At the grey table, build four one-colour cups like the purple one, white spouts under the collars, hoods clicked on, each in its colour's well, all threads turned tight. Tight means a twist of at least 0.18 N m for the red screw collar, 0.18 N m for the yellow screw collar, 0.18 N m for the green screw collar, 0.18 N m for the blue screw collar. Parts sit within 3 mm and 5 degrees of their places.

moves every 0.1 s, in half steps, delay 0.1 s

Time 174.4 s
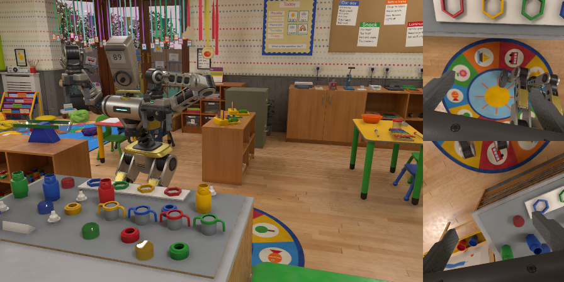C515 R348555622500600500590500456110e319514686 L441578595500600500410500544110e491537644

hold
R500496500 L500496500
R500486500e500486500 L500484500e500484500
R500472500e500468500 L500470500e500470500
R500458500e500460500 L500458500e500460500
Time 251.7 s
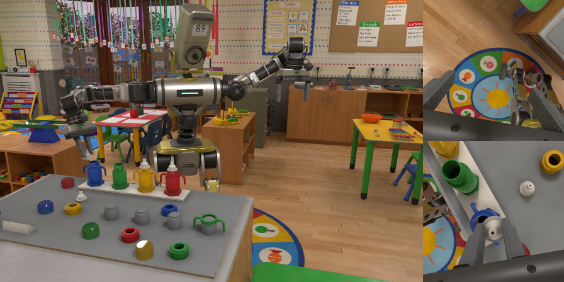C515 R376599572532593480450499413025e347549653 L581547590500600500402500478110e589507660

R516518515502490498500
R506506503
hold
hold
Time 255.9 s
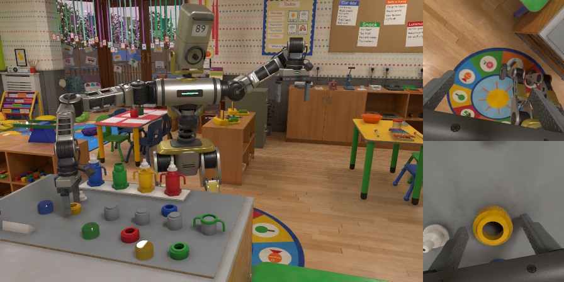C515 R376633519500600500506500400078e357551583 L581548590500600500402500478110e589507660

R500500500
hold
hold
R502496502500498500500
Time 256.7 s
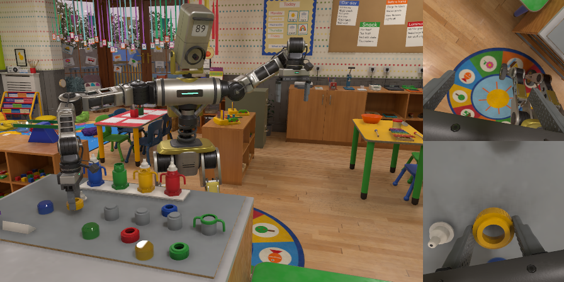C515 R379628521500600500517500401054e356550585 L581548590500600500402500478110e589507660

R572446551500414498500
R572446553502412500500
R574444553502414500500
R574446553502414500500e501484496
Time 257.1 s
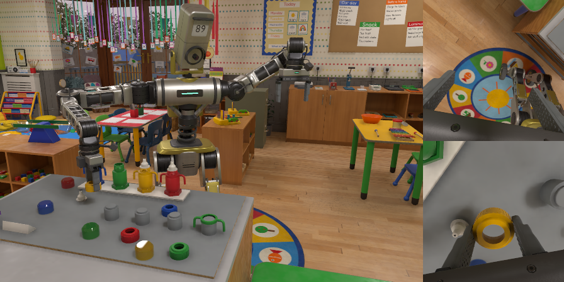C515 R394615532500600499571500430054e353547589 L581548590500600500402500478110e589507660

R574446553502412500500e504484490
R574446551500412500500e507488485
R574446551500414498500e514488480
R574446553502414500500e519482473
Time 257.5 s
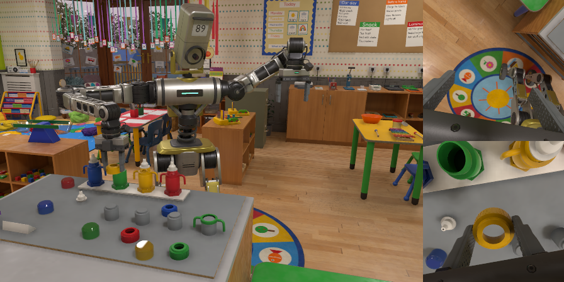C515 R410603544500600499599500490054e353544588 L581548590500600500402500478110e589507660

R574448553502412500500
R572456551502414500500
R562486543502426500500
R549520535500444500500
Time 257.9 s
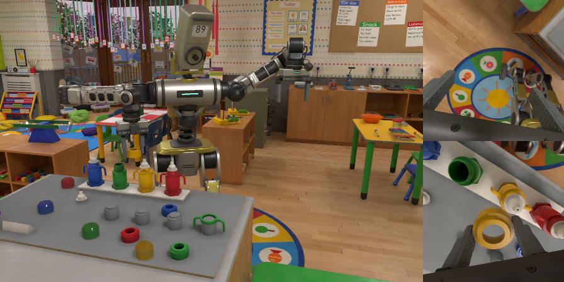C515 R426592555500600500584500554054e359540581 L581548590500600500402500478110e589507660

R529542519500468498500
R509550506500488498500
R500534502
R500510500
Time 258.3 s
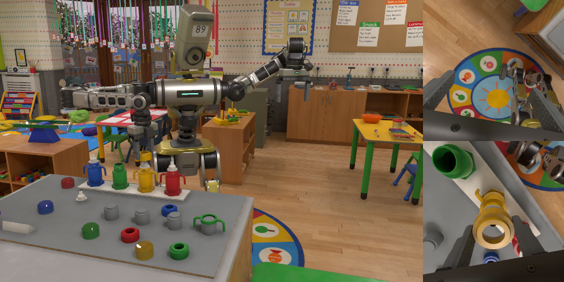C515 R433599560500600500566500575054e363543576 L581548590500600500402500478110e589507660

hold
hold
R498518500
R498534500
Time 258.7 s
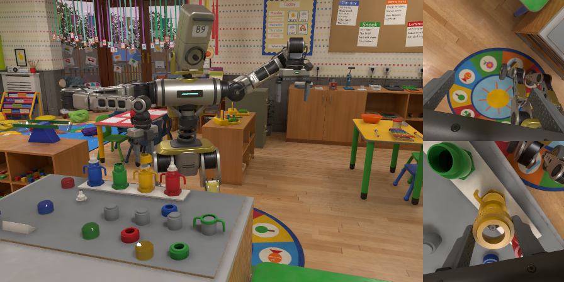C515 R433601560500600500566500575054e363543576 L581548590500600500402500478110e589507660

R498536500
R500528500
R500516500
hold
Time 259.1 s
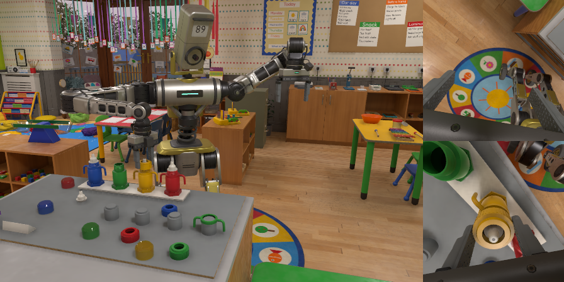C515 R433608560500600500566500575054e363546576 L581548590500600500402500478110e589507660

R500500500
hold
R500500500500506500500
R500500500500542500500e502494498
R500502500500582500500
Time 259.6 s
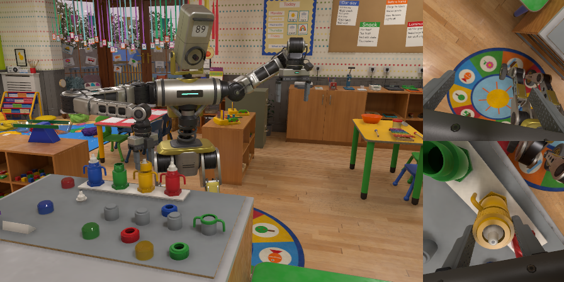C515 R433608560500600500567500574054e363546576 L581548590500600500402500478110e589507660

R500502500500600500500
R500502498500602500500
R500502498500602500500
R500502498500604500500e498498500
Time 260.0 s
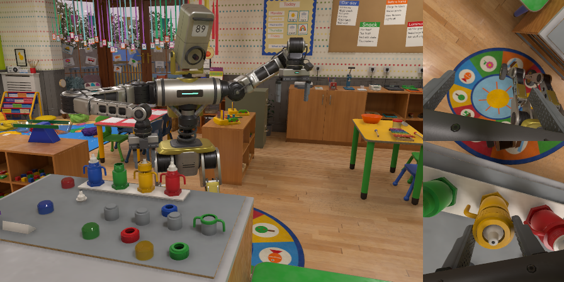C515 R433608560500600500599500514054e363546576 L581548590500600500402500478110e589507660

R500502498500604500500
R500502498500602500500
R500502498500602500500
R500502498498604500500
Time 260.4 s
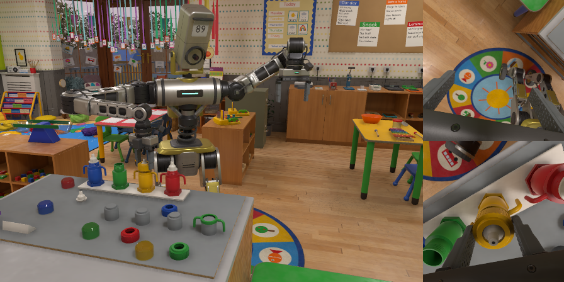C515 R433609560500600500580500440054e363547576 L581548590500600500402500478110e589507660

R500502498498604500500e500498500
R498502498498602500500
R498502498498602500500
R498502498498604500500
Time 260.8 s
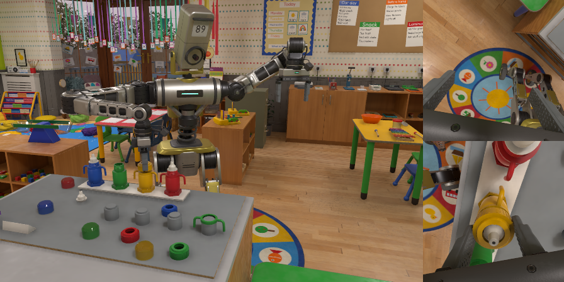C515 R433609560500600500514500401054e363547576 L581548590500600500402500478110e589507660

R498502498500604500500
R498502498500602500500
R498502498498602500500e502496500
R498502500498604502500
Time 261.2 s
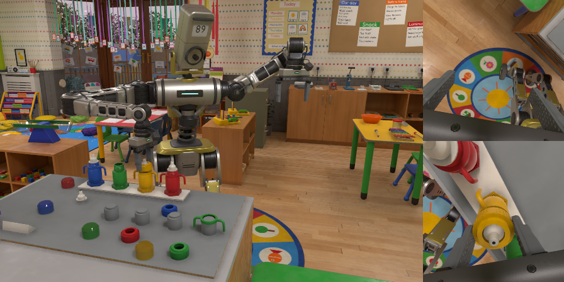C515 R433609560500600501440501420054e363548576 L581548590500600500402500478110e589507660

R498502498498604502500
R498502498500602502500
R498502498500602500500
R498502500498602502500
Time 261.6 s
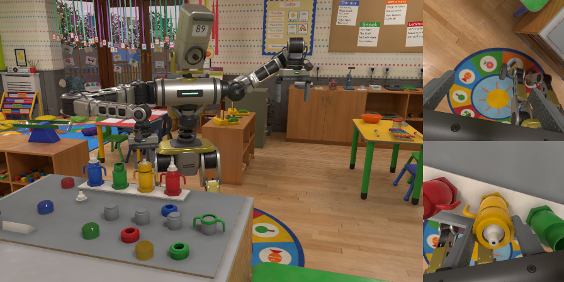C515 R433609560500600501401500486054e363549576 L581548590500600500402500478110e589507660

R498502500498602502500e500500500
R498502500500604502500
R498502500500604502500
R498502500500602502500
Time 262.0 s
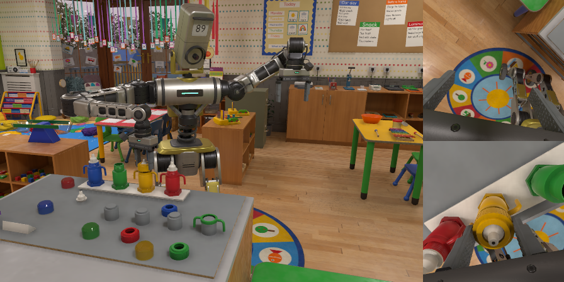C515 R433609560500600500420500560054e363549577 L581548590500600500402500478110e589507661

R498502500500602502500e500498498
R498502500500596500500
R500500500500560500500
R500500500500520502512
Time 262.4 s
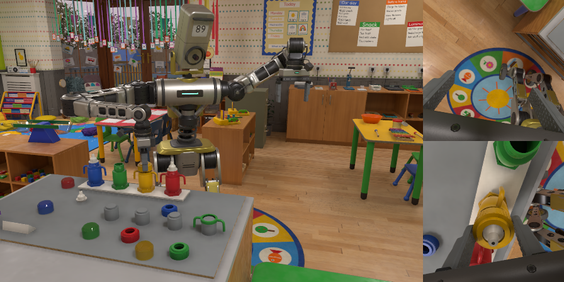C515 R433609560501600500483500599054e362550577 L581548590500600500402500478110e589507660

hold
hold
R500500500500500500500
R500500500500492500500
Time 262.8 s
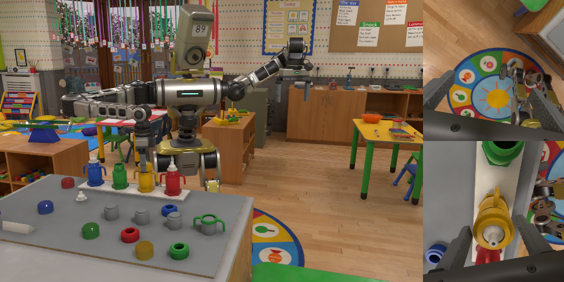C515 R433609560500600500492500600066e363550576 L581548590500600500402500478110e589507660

R500500500500454500500
R500500500500412500500
R500500500500394500500
R500500500500392500500
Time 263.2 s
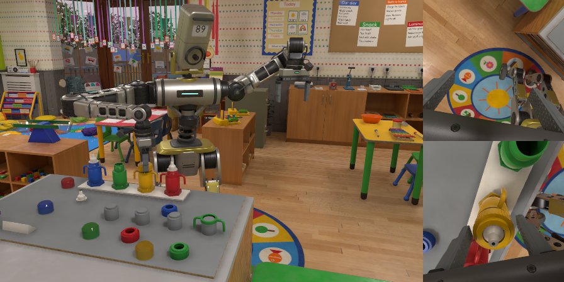C515 R433609560500600500459500591066e363550576 L581548590500600500402500478110e589507660

R500500500500392500500e502492498
R500500500500390500500
R500500500500390500500
R500500500500396500500
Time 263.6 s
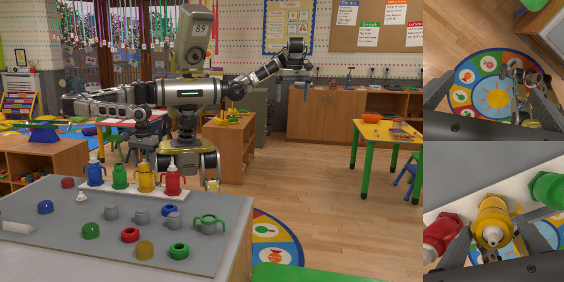C515 R433609560500600500405500531066e363549576 L581548590500600500402500478110e589507660

R500500500500422500500
R500500500500450500500
R500500500500462500500
R500500500500464500500e498492500
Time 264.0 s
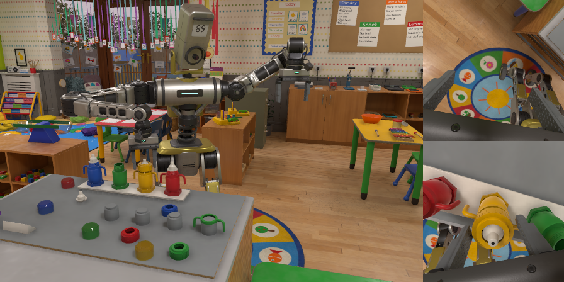C515 R433609560500600500404500472066e363549576 L581548590500600500402500478110e589507660

R500500500500464500500
R500500500500460500500
R500500500500434500500
R500500500500406500500
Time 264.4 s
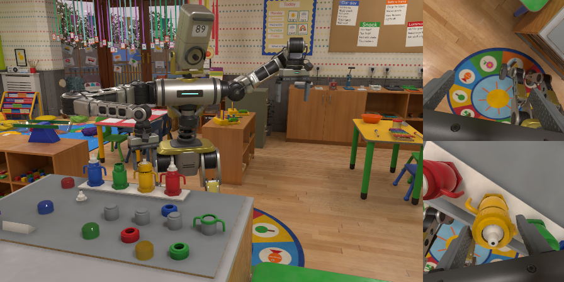C515 R433609560500600500417500445066e363548576 L581548590500600500402500478110e589507660

R500500500500394500500
R500500500500392500500e500496500
R500500500500390500500
R500500500500390500500
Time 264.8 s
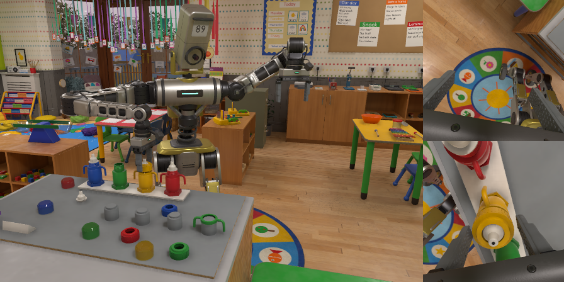C515 R433609560500600500478500403066e363548576 L581548590500600500402500478110e589507660

R500500500500392500500e502492498
R500500500500392500500
R500500500500390500500
R500500500500390500500
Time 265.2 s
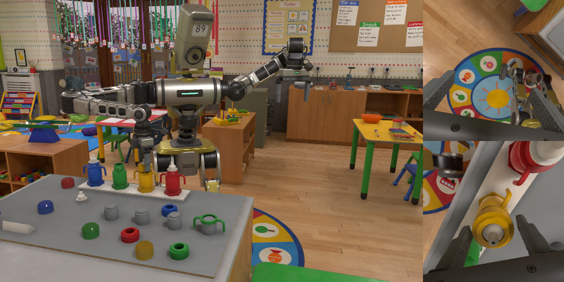C515 R433609560500600500557500418066e363547576 L581548590500600500402500478110e589507660

R500500500500392500500
R500500500500392500500
R500500500500390502500e503492496
R500500500500390502500
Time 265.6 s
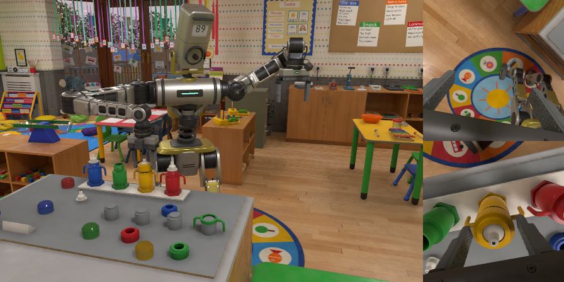C515 R433609560501600500599499487066e363547576 L581548590500600500402500478110e589507660

R500500500500390500500
R500500500500392500500
R500500500500392500500
R500500500500398500500e502494498
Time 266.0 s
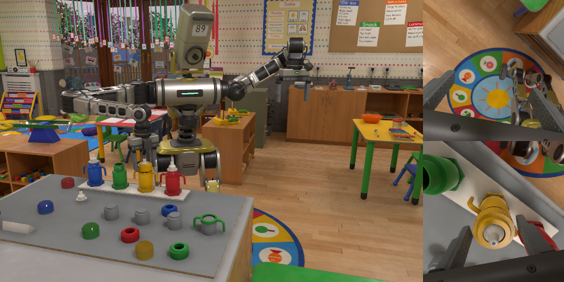C515 R433609560500600500576500565066e363546576 L581548590500600500402500478110e589507660

R500500500500438500500
R500500500500478500500
hold
R500500498500500500483
